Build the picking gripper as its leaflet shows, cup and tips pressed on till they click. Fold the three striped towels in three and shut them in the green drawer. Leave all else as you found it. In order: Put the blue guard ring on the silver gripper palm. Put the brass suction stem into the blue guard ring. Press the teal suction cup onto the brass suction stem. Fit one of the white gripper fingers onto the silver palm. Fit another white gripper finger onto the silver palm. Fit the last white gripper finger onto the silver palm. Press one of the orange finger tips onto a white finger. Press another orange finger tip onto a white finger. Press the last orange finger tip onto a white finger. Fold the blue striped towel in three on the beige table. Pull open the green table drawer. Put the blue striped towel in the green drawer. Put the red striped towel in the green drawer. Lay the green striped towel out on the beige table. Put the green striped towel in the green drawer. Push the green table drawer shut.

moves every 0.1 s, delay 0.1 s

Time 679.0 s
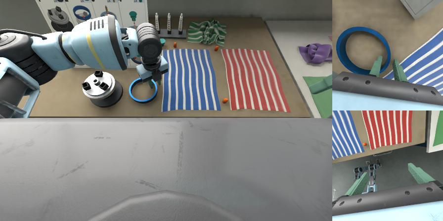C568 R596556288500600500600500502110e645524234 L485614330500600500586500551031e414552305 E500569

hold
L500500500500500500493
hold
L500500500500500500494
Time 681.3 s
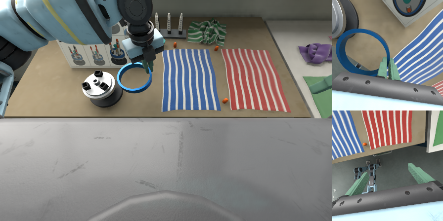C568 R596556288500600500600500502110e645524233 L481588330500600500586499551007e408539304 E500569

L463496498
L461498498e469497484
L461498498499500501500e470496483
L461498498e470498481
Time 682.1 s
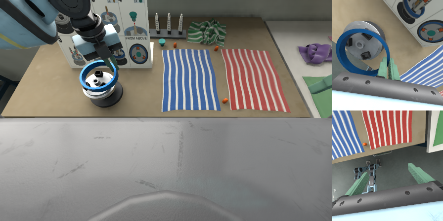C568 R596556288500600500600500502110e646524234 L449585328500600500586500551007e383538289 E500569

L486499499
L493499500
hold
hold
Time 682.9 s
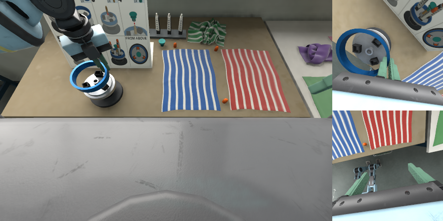C568 R596556288500600500600500502110e645524234 L442586328500600500586500550007e379539285 E500569

L499512500
L500513500
L500513500
L500510500
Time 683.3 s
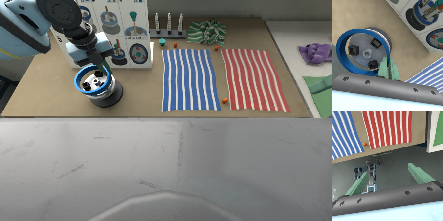C568 R596556288500600500600500502110e645524234 L442591328500600500586500550007e378541285 E500569

L500506500
hold
L500500499499499500500
hold
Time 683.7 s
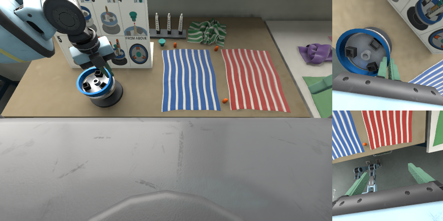C568 R596556288500600500600500502110e645524234 L442594328500600500586500550007e378543285 E500569

L499500500500500500500
hold
L500499500
L501499500
L502500500
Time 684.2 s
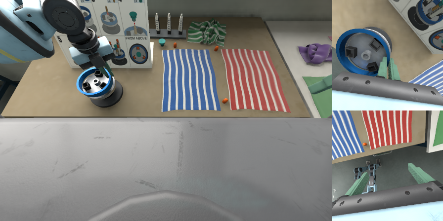C568 R596556288500600500600500502110e646524234 L442594328500600500586500551007e378543285 E500569

hold
hold
hold
L502500501
L503500501
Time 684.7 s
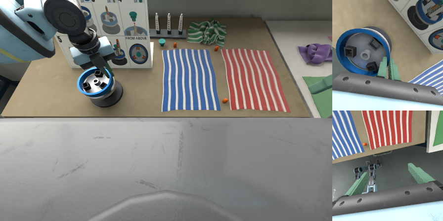C568 R596556288500600500600500502110e645524234 L442594328500600500586500551007e379543285 E500569

hold
hold
hold
L500501500e501497501
L500502500e501497501
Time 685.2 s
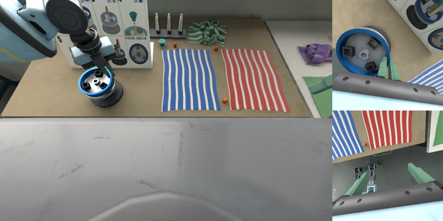C568 R596556288500600500600500502110e646524234 L443594328500600500586500551007e379543285 E500569

L500504500
L500505500
L500505500
L500505500
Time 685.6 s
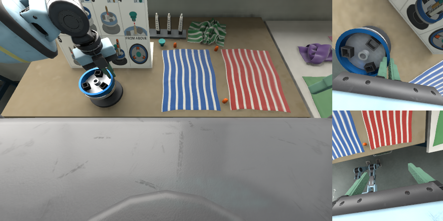C568 R596556288500600500600500502110e645524234 L443595328499600500586501551007e379543286 E500569

hold
hold
hold
L498500500
L497499500500500498500
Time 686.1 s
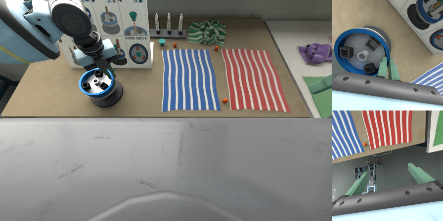C568 R596556288500600500600500502110e645524234 L443596328499600500586501551007e380543286 E500569

L498498500
L499498499500500498500
L500499500
hold
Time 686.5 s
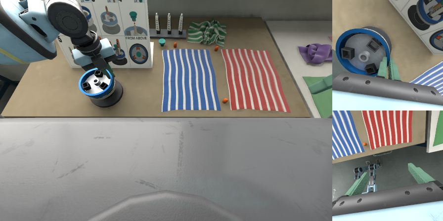C568 R596556288500600500600500502110e645524234 L442596328501600500586499551007e378543284 E500569

L500500500
L500501499
L500502499
L500501500
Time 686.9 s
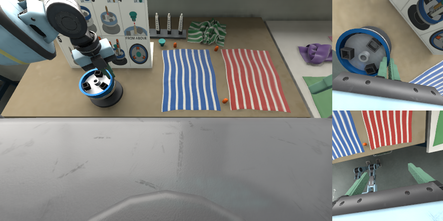C568 R596556288500600500600500502110e645524234 L442596328502600500586499551007e378543284 E500569

hold
hold
L500500500500500500514
hold
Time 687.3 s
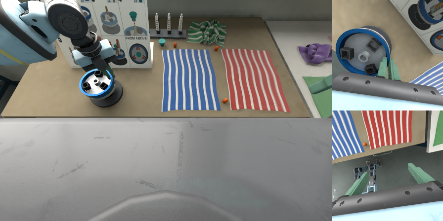C568 R596556288500600500600500502110e645524234 L442597328501600500586499551008e378543284 E500569

hold
hold
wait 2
L500495500500501500500
L500488500500502501505
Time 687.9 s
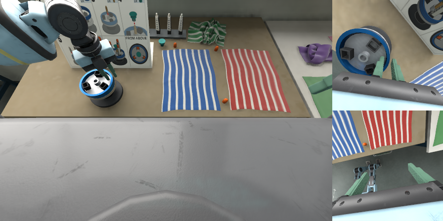C568 R596556288500600500600500502110e645524234 L442596328501600500586499551021e378543284 E500569

L501480500500503501500
L500474499501505501507
L498470498502507500500
L495473496503508500506
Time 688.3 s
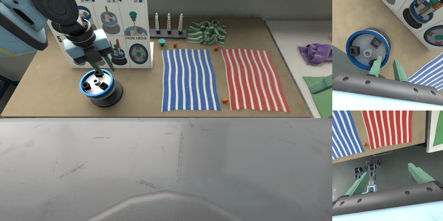C568 R596556288500600500600500502110e645524234 L442587328500600501589499545033e378540285 E500569

L491482495506510499500
L488491493509511499507
L487495491510512499500e479497476
L487497491509512498506
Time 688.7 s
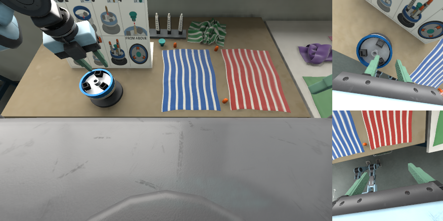C568 R596556288500600500600500502110e645524234 L438580325502599512595494530046e373537280 E500569

L487498491509512498500
L487498491510512498507
L487497491510512498500
L487497490510512498506
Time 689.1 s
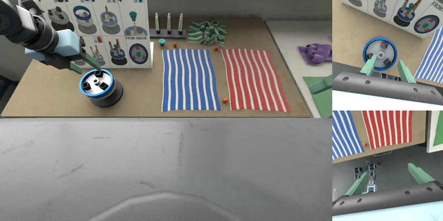C568 R596556288500600500600500502110e645524234 L432578321508596526599489511059e365537267 E500569

L487497490510512498500
L487497491509512498507
L488497491509512498500
L488497490510512498507
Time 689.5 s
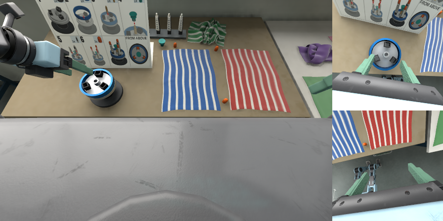C568 R596556288500600500600500502110e645524234 L426577316517591537599486490072e358538251 E500569

L487496490510512498500
L488496490510511498506
L488497490510512498500
L488497489509512498506
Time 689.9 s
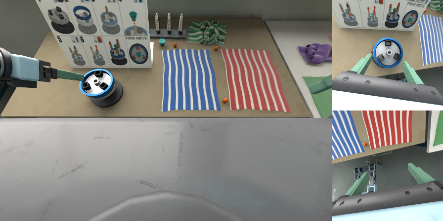C568 R596556288500600500600500502110e645524234 L421575312527584548595487470085e354537233 E500569

L488497489509512498500
L488497490510512498507
L487496490510512498500e505500462
L488496489509512498507e506502466
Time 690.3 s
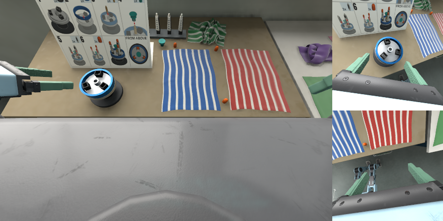C568 R596556288500600500600500502110e645524234 L416574307538575553587490452098e355535214 E500569

L488496489510512498500e507505467
L488496489510512498504e508504471
L490496491509510499500e507505478
L492497492507509499500
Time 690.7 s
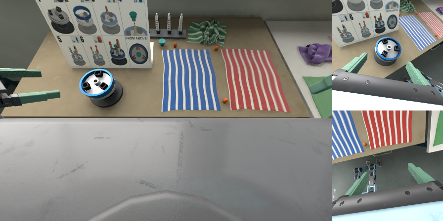C568 R596556288500600499600500502110e645524234 L410572302550566556577496436109e358536200 E500569

L494498495505507499500
L496500497503504500500
L499500498
hold
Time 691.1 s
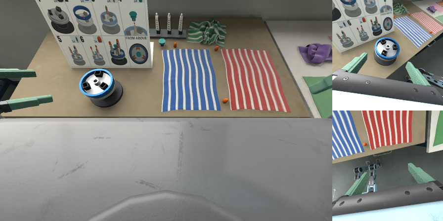C568 R596556288500600500600500502110e645524234 L408571300555562556571500430109e360539194 E500569

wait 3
B500500501
L501500501500501500500 B501500502
L502500502 B501500504
L502500502500501500500 B501500505
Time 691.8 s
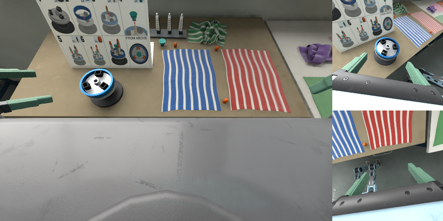C568 R596556288500600500600500502110e645524234 L408571300555562556571501430109e360539195 E500569

L503500502 B502499506
L504500502500501500500 B502499507
L505500503500502500500 B503499508
L505500503500502500500 B503499509
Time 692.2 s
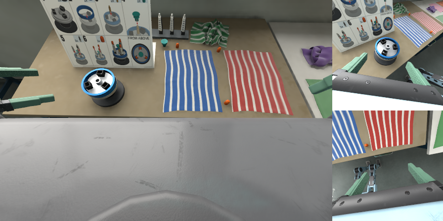C568 R596556288500600500600500502110e645524234 L410571301556562555570501429109e359539196 E500569

L505500503500502500500 B503499510
L506500503500502500500 B503499511
L507500504500503500500 B504498513
L507500505500503500500 B504498514
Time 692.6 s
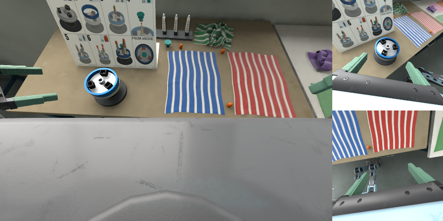C568 R596556288500600500600500502110e645524234 L412571302558562553568501426109e358539200 E500569

L508500505500503500500 B505498514
L508500504500503500500 B505498515
L509500504500503499500 B505498516
L510500504500503500500 B505498517
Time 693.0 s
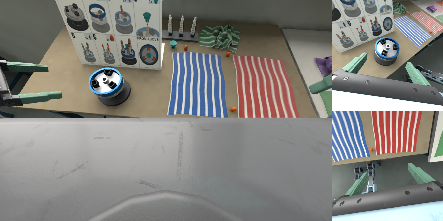C568 R596556288500600500600500502110e645524234 L416571304560562550564500423109e357538204 E500569

L510500504500504500500 B505498518
L511500505500504500500 B506498519
L511500505500504500500 B506498520
L511500505500504500500 B506498520
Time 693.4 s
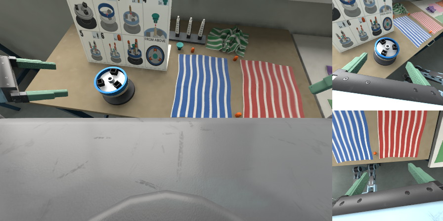C568 R596556288500600500600500502110e645524234 L420571306563562547560500420109e355538210 E500569

L512500505500504500500 B507498521
L512500505500504500500 B507498522
L512500505500504500500 B507497522
L513500504500505500500 B507497522
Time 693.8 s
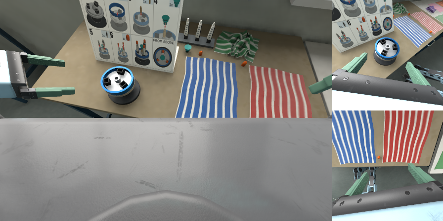C568 R596556288500600500600500502110e645524234 L425571309566562543554500416109e354538217 E500569

L514500504500505500500 B507497523
L514500504500505500500 B507498524
L514500504500504500500 B507498523
L514500504500504500500 B507497523
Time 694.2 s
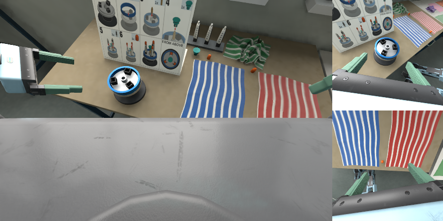C568 R596556288500600499600500502110e645524234 L431571311569562538548500412109e354538224 E500569

L514500503500505500500 B508497524
L515500503500505500500 B508497525
L515500503500505500500 B508497525
L514500503500505500500 B507497524
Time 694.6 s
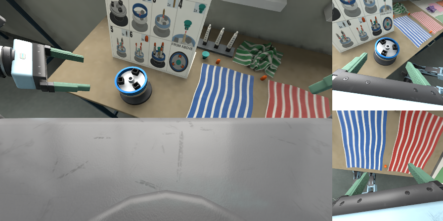C568 R596556288500600500600500502110e645524234 L438571312571562533542500409109e354538232 E500569

L515500502500505500500 B507497524
L515500501500505500500 B508497524
L514500502500505500500 B508498525
L514500502500505499500 B508498525
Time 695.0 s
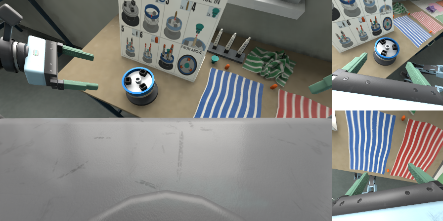C568 R596556288500600500600500502110e645524234 L444571313574562527534500406109e355538240 E500569

L514500501500505499500 B507497524
L515500500500504500500e504497516 B507497523
L515500500500504500500 B507497523
L514500501500505500500 B507498523
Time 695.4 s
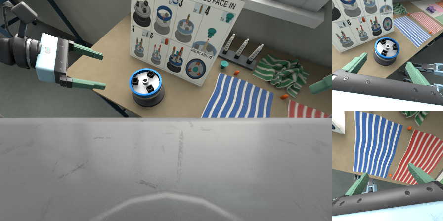C568 R596556288500600500600500502110e645524234 L451571314576562522527500404109e356538247 E500569

L513500500500505500500 B507498522
L513499500500504500500 B507497522
L513500500500504500500 B507497521
L513500499500504500500 B506498521
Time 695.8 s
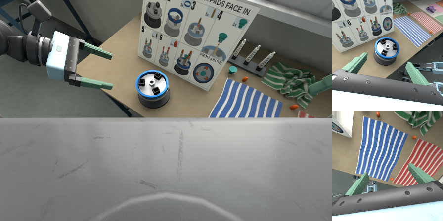C568 R596556288500600499600500502110e646524234 L457571314577562516521500402109e359538253 E500569

L512500499500504500500 B506498520
L511500499500504500500 B506498519
L511500499500504500500 B506498518
L511500499500504500500 B506498518
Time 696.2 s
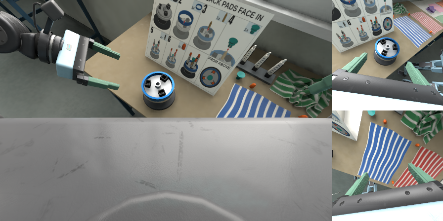C568 R596556288500600500600500502110e646524234 L463571314578562511514500401109e361538259 E500569

L510500499500503500500 B505498517
L509500499500503500500e503497508 B505498516
L509500498500503500500 B504498515
L509500499500503500500 B504498514
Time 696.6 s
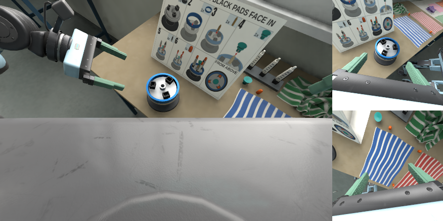C568 R596556288500600499600500502110e645524234 L467571314578562507509500400109e363538263 E500569

L508500499 B504498513
L507500499500502500500 B504499512
L506500498500503500500 B504499511
L506500498 B503499510
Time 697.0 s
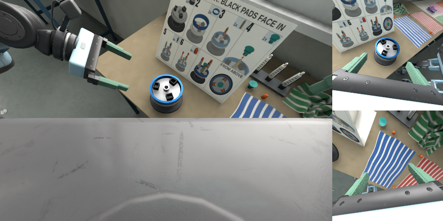C568 R596556288500600500600500502110e645524233 L471571313579562504506500400109e364537267 E500569

L506500499500502500500 B503499509
L505500499 B502499508
L503500499500501500500 B502499507
L503500499500501500500 B502499505
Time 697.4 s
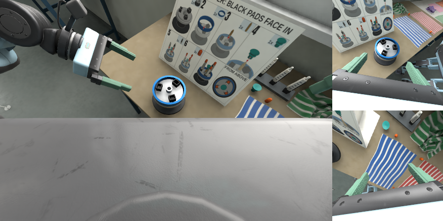C568 R596556288500600500600500502110e645524233 L473571313579562502502500400109e366538269 E500569

L503500499 B501500504
B501500503
hold
L500500500
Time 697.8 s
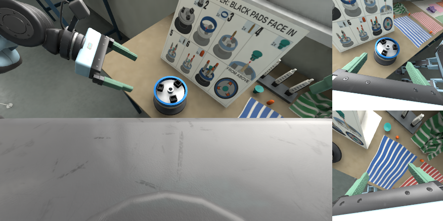C568 R596556288500600500600500502110e645524233 L474571312579562501501500400109e366538270 E500569

L501500500500501500500
hold
hold
E498499
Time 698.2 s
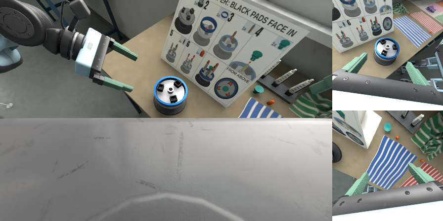C568 R596556288500600500600500502110e645524233 L474571312579562500501500400109e367538270 E500569

E481486
E453465
E425444
E412434
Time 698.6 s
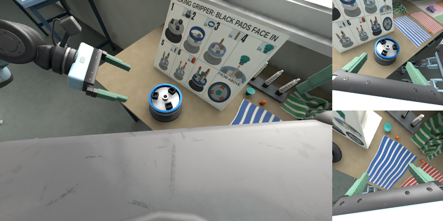C563 R590557297500600500599500513110e645525248 L467572308578562509512500401109e364539254 E494564

E422442
E451463
hold
hold
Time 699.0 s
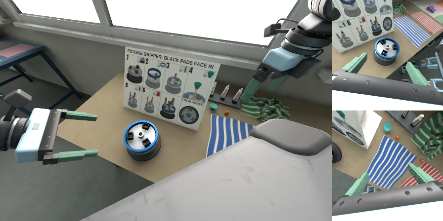C550 R569560318500600500591500542110e636528288 L448575291572562532541500409109e366542209 E476551

hold
hold
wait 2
R501501503500498500500
R502502508500496500493
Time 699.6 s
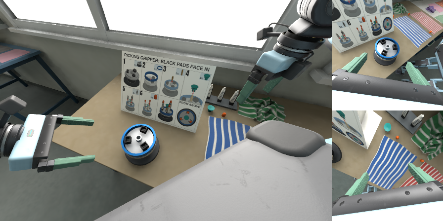C550 R568560319500600500590500543110e635528290 L447575290571562533542500409109e366542207 E475550

R504503513501494501500
R506504518502491501492
R508505523502488501500
R509506527501486501492
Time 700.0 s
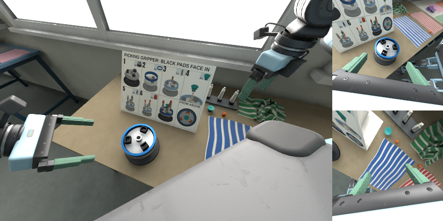C550 R569561325499600501585501552095e635530290 L447575290571562533542500409109e366542207 E475550

R509507530502485501500
R509507530502485501493
R509506529502485501500
R509506529503485502492
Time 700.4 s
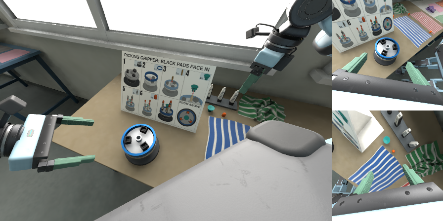C550 R573564337496600502572501570080e634529291 L447575290571562533542500409109e366542207 E475550

R507507528503485502500
R504508527502485501494
R499509526502485501500
R496509525502485502493
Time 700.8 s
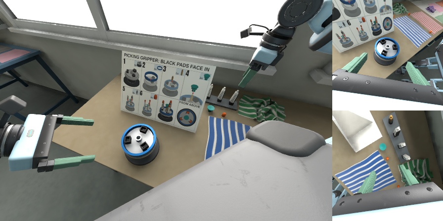C550 R576568350493600503554501584066e632524293 L447575290571562533542500409109e366542207 E475550

R492510523501485502500
R489511521501485502495
R487512520501485502500
R486513519501485502493
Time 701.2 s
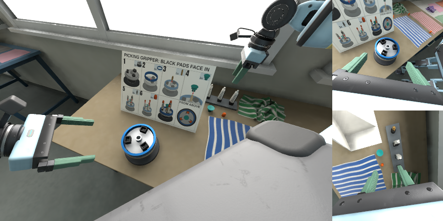C550 R573572360489599503533501595054e626517298 L447575290571562533542500409109e366542207 E475550

R485513519501485502500
R485513520501485502494
R485512520501485502500
R486512519501485502497
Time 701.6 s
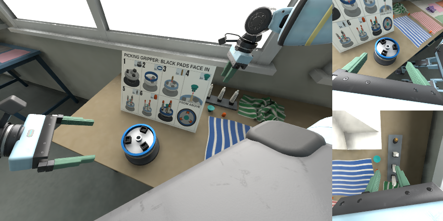C550 R566578369486599501510501600041e618513306 L447575290571562533542500409109e366542207 E475550

R488511516501487502500
R490509513500490502500
R493506510500493501500
R496504506501495500500
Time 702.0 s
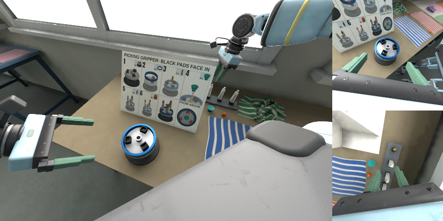C550 R561583376483599498490501599038e610514313 L447575290571562533542500409109e366542207 E475550

R498501503
R499500501500500501497
R500500500500500501497
R501501500500500500500
